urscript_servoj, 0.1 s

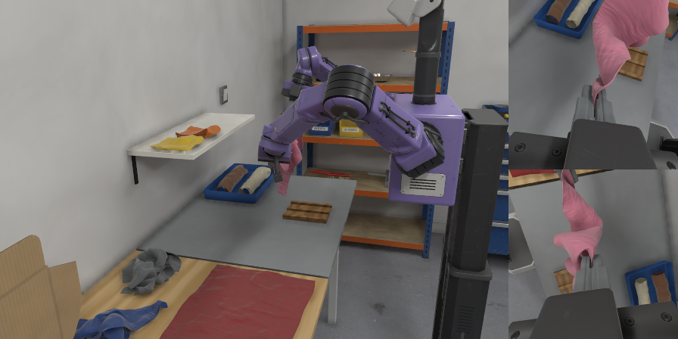R joints 101 46 109 113 -44 -111 19, 463 -95 415, 26 28 -92, 96 -9 25, 2. L joints 144 41 31 121 9 -23 -79, 479 54 308, 23 -77 -60, -97 -22 -10, 6. Torso joints 806. Base. Camera 148 1323 732, 28 -90 -32, -96 -29 -3
servoj([1.7698, 0.8027, 1.9088, 1.9657, -0.7707, -1.9438, 0.3357]) # right
rq_move(249) # right
servoj([2.5170, 0.7175, 0.5373, 2.1080, 0.1623, -0.3935, -1.3832]) # left
rq_move(240) # left
set_torso([0.806])
set_base([0.000, 0.000, 0.0000])

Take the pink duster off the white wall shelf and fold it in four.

servoj([1.7293, 0.8441, 1.9317, 1.9935, -0.7927, -1.8996, 0.2942]) # right
rq_move(255) # right
servoj([2.7302, 0.5472, 0.4450, 2.0901, 0.1789, -0.5312, -1.2078]) # left
rq_move(246) # left
set_base([0.000, 0.000, 0.0002])
